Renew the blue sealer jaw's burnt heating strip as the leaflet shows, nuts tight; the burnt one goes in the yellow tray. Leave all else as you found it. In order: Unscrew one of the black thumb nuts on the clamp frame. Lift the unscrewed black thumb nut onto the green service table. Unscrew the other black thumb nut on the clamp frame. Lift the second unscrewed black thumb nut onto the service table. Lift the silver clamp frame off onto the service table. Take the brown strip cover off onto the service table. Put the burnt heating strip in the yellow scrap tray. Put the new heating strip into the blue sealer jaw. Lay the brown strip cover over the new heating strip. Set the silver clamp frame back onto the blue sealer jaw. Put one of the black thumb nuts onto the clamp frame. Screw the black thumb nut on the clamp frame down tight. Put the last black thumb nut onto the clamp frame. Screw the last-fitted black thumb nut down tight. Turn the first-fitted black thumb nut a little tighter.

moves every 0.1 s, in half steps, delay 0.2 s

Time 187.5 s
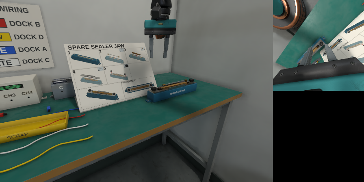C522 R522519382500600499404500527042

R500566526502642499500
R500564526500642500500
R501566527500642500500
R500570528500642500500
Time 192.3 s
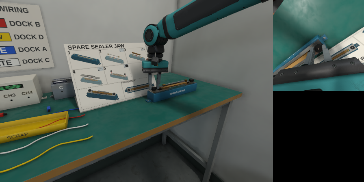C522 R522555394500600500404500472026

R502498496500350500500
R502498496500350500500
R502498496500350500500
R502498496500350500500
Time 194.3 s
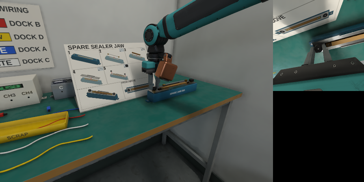C522 R522554394500600500590500544026

R500498497500522500508
R500498497500558500500
R502498499500598500500
R502498499500628500500
R502498499500644500500
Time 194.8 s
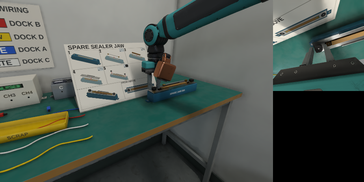C522 R521555394500600500596500529034

R502498499500648500500
R502496499501650502500
R502496499501650502500
R502496499501650502500
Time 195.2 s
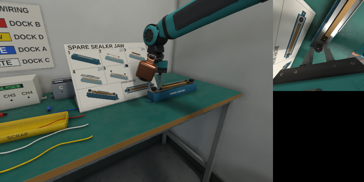C522 R521555394500600500584500446034

R502498499500650500500
R502498499500650500500
R502498499500650500500
R502498499500650500500
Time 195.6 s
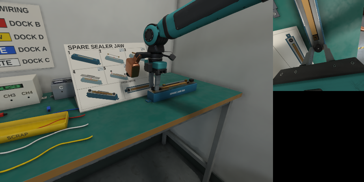C522 R521554394500600500528500404034

R502498499500650500500
R502498499502650499500
R502498499502650499500
R502498499502648499500
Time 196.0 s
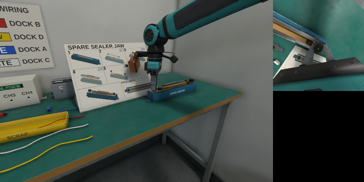C522 R522554394500600499450499414034

R502498499501648502500
R502498499500650500500
R502498499500650500500
R502498499500650500500
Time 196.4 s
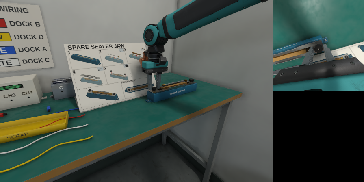C522 R522555394500600500403500477034

R502498499502650499500
R502496499502650499500
R500496497500650500500
R500498500500650500500
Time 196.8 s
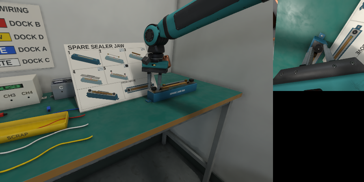C522 R522555394500600500422500563034

R502498499500650500500
R502498499500650500500
R502498499500648500500
R502498499498642501500
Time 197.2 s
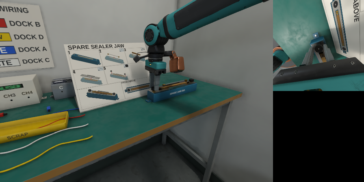C522 R522554394500600501483499598034

R500498500498604501500
hold
R502498499500524500500
hold
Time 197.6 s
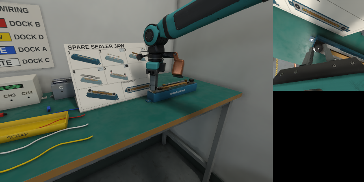C522 R522555394500600500551500586034

hold
hold
R502496499500492500483
R502496499500478500500
